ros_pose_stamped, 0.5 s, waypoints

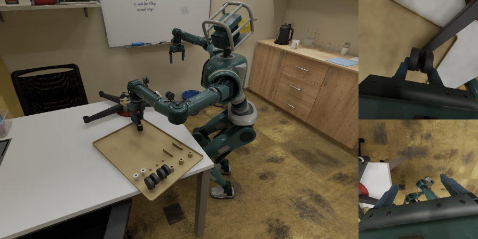R 368 -401 232, 1 0 -100, -70 -72 0, 110. L 512 275 100, 4 -1 -100, -44 -90 -1, 43. Base. Camera 168 1187 733, 10 -82 -56, -99 -11 -1
right_pose: {position: {x: 0.3681, y: -0.4008, z: 0.2321}, orientation: {x: -0.927, y: 0.376, z: -0.004, w: 0.001}}
right_gripper: {position: 0.1100}
left_pose: {position: {x: 0.5116, y: 0.2748, z: 0.0996}, orientation: {x: 0.974, y: -0.224, z: 0.022, w: 0.001}}
left_gripper: {position: 0.0434}
base: {forward: 0.0000, left: 0.0000, turn_left: 0.000}

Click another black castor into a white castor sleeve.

right_pose: {position: {x: 0.3679, y: -0.4010, z: 0.2321}, orientation: {x: -0.927, y: 0.376, z: -0.005, w: 0.001}}
left_pose: {position: {x: 0.3963, y: 0.1550, z: 0.0974}, orientation: {x: 0.998, y: 0.055, z: 0.019, w: -0.008}}
left_gripper: {position: 0.0336}
base: {forward: 0.0000, left: -0.0002, turn_left: 0.000}
